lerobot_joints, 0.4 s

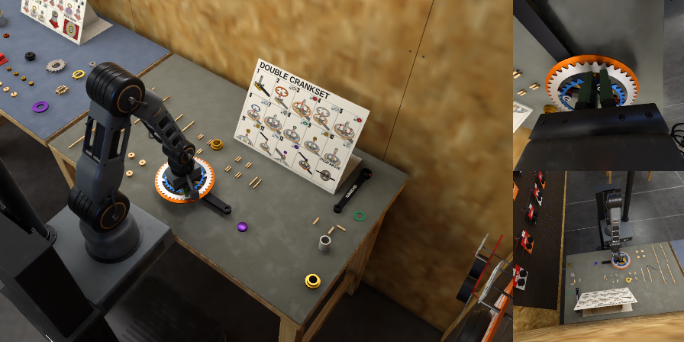R joints 5 19 144 -1 17 105, 331 -24 73, 1 0 -100, -94 33 -1, 9. Torso joints 584. Base. Camera -278 -723 1273, 51 36 -78, 58 -82 0
{"j1.pos": 5.0, "j2.pos": 19.1, "j3.pos": 143.6, "j4.pos": -0.6, "j5.pos": 17.0, "j6.pos": 104.8, "grip.pos": 9, "t1.pos": 584.0, "forward.pos": 0.0, "left.pos": 0.0, "turn_left.pos": 0.0}

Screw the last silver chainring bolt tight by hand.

{"j1.pos": 3.6, "j2.pos": 18.2, "j3.pos": 145.4, "j4.pos": -0.5, "j5.pos": 16.0, "j6.pos": 150.2, "grip.pos": 0, "t1.pos": 584.0, "forward.pos": -0.1, "left.pos": 0.0, "turn_left.pos": 0.0}
